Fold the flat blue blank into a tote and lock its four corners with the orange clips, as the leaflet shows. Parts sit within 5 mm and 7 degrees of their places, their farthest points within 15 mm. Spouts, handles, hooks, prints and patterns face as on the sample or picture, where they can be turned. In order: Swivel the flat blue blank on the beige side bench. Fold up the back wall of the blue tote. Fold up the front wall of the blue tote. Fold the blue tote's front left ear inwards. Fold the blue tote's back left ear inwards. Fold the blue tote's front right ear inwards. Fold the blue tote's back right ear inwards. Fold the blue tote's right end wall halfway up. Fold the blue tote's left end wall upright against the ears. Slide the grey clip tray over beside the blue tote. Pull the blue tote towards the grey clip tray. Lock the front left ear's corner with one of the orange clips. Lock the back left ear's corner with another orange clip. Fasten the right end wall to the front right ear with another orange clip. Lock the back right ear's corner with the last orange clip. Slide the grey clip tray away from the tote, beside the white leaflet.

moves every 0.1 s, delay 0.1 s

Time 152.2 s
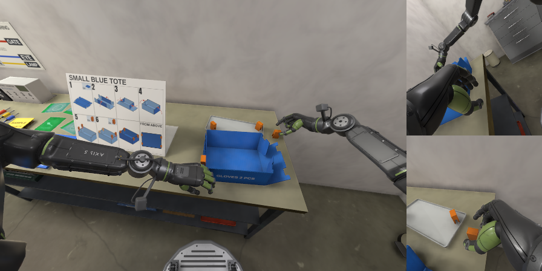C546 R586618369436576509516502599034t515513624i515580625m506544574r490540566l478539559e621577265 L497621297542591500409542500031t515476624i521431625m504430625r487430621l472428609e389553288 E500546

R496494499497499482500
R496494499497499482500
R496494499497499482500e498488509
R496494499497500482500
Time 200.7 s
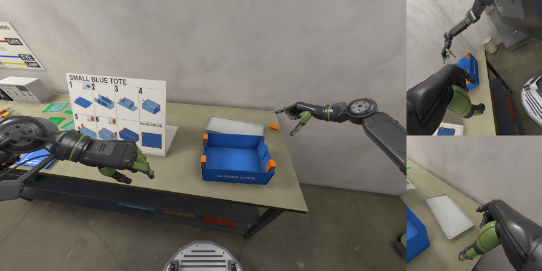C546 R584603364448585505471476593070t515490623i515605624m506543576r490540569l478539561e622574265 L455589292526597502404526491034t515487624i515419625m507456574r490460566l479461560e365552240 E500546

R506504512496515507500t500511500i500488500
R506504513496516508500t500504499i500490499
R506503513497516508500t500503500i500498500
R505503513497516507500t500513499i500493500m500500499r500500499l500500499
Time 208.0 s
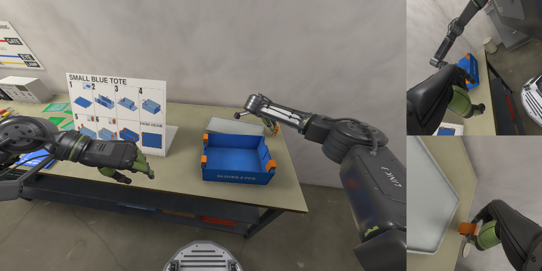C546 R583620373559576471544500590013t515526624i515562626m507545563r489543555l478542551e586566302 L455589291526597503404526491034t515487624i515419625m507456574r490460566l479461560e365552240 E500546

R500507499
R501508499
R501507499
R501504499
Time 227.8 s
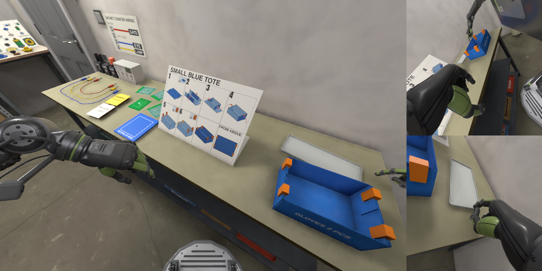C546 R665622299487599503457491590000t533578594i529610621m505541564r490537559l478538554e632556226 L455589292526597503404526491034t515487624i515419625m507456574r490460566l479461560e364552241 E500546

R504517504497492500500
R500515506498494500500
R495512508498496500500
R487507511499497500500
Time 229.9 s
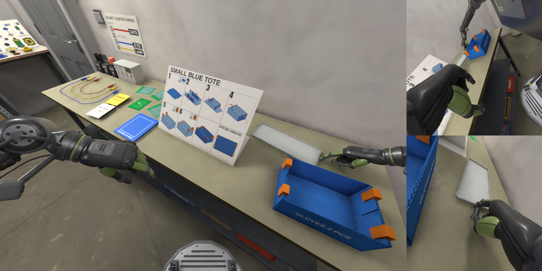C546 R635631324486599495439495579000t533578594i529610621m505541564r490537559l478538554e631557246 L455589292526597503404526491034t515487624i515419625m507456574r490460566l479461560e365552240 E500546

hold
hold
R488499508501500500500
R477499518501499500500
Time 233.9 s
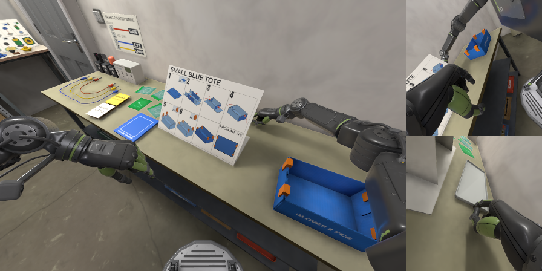C546 R568631388488599506436488576000t533578594i529609622m505541564r490537559l478538554e598565295 L455589292526597502404526491034t515487624i515419625m507456574r490460566l479461560e365552240 E500546

R480498520502500500500i500502499
R496494503502501500500
R513488485501502500500
R522481474501503500500
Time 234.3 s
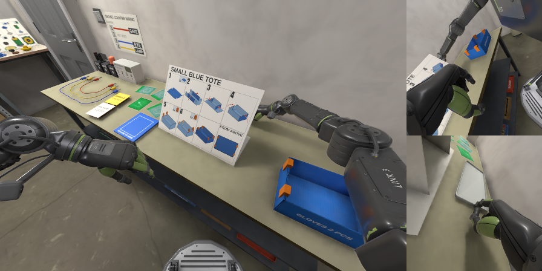C546 R564630392489599508436486576000t533578594i529611621m505541564r490537559l478538554e589567300 L455589291526597502404526491034t515487624i515419625m507456574r490460566l479461560e366552239 E500546

R520477470501504500500i500499500
R518475469501504500500
R516474469501504500500e533475470 Le500500502
R516474469501503500500e528476470
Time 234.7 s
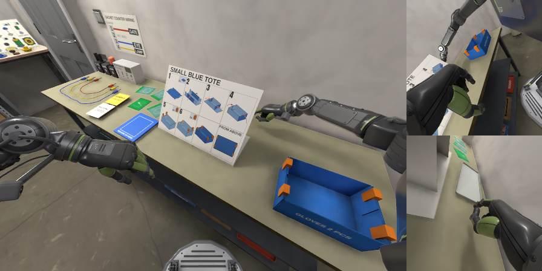C546 R572621381490599511441485579000t533578594i529610621m505541564r490537559l478538554e607557289 L455589292526597503404526491034t515487624i515419625m507456574r490460566l479461560e365552240 E500546

R516474469501503500500e525478468
R517474469501504500500
R517474469501504501500
R516474468500503501500
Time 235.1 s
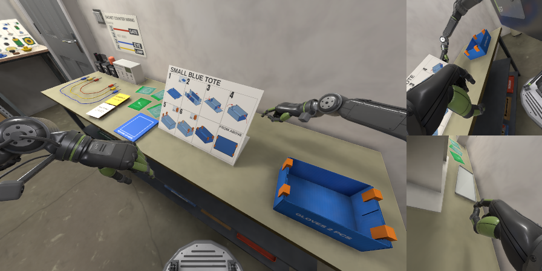C546 R579609368491599514446483582000t533578594i529610621m505541564r490537559l478538554e619548275 L455589292526597502404526491034t515487624i515419625m507456574r490460566l479461560e365552240 E500546

R514477471500503500500
R508486484
R503495495
R500499500
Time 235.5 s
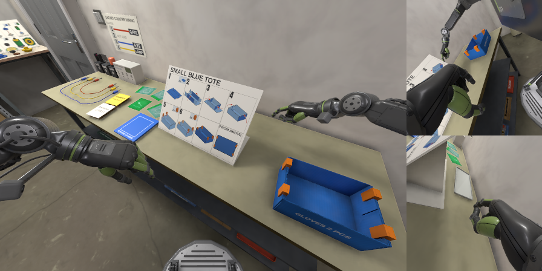C546 R584602359491598515449482584000t533578594i529610621m505541564r490537559l478538554e625546262 L455589292526597503404526491034t515487624i515419625m507456574r490460566l479461560e365552241 E500546

hold
hold
hold
hold
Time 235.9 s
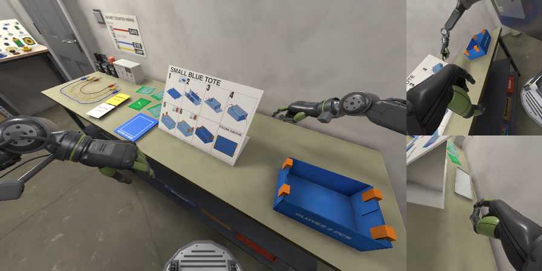C546 R584602359491599515449483584000t533578594i529610621m505541564r490537559l478538554e626546262 L455589292526597502404526491034t515487624i515419625m507456574r490460566l479461560e365552240 E500546

hold
hold
hold
hold
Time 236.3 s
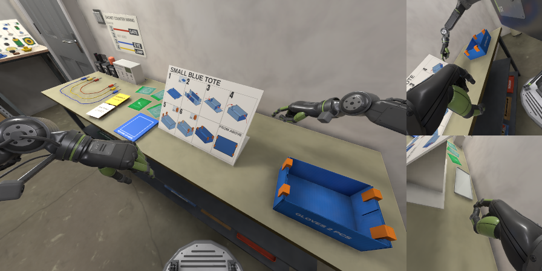C546 R584602359491599515449483584000t533578594i529610621m505541564r490537559l478538554e626546262 L455589292526597502404526491034t515487624i515419625m507456574r490460566l479461560e365552240 E500546

hold
hold
hold
hold
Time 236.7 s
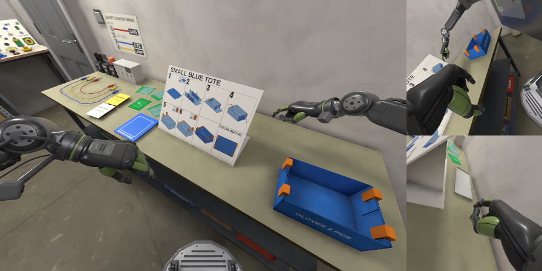C546 R584602359491599515449483584000t533578594i529610621m505541564r490537559l478538554e626546262 L455589292526597502404526491034t515487624i515419625m507456574r490460566l479461560e365552240 E500546

done
